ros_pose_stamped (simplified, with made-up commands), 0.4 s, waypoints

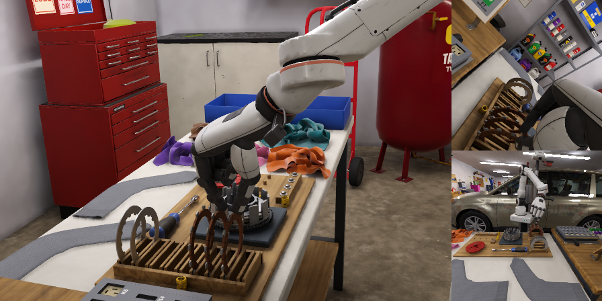R 516 316 157, 12 -20 -97, 97 25 7, 0, tips 21 52 177, 23 81 178, 9 62 105, -14 57 94, -30 56 84. Base. Camera 10 933 506, 61 -74 -30, -78 -63 -4
pose: {position: {x: 0.5162, y: 0.3156, z: 0.1573}, orientation: {x: 0.612, y: 0.782, z: -0.042, w: 0.112}}
gripper: {position: 0.0000}
thumb: {thumb_x: 0.0211, thumb_y: 0.0516, thumb_z: 0.1767}
index: {index_x: 0.0226, index_y: 0.0811, index_z: 0.1779}
middle: {middle_x: 0.0091, middle_y: 0.0618, middle_z: 0.1054}
ring: {ring_x: -0.0139, ring_y: 0.0572, ring_z: 0.0936}
little: {little_x: -0.0303, little_y: 0.0558, little_z: 0.0842}
base: {forward: 0.0000, left: 0.0000, turn_left: 0.000}

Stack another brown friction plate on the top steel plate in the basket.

pose: {position: {x: 0.5101, y: 0.3270, z: 0.1409}, orientation: {x: 0.589, y: 0.796, z: -0.031, w: 0.139}}
thumb: {thumb_x: 0.0210, thumb_y: 0.0520, thumb_z: 0.1760}
index: {index_x: 0.0222, index_y: 0.0814, index_z: 0.1779}
middle: {middle_x: 0.0089, middle_y: 0.0620, middle_z: 0.1048}
ring: {ring_x: -0.0140, ring_y: 0.0573, ring_z: 0.0937}
little: {little_x: -0.0300, little_y: 0.0558, little_z: 0.0843}
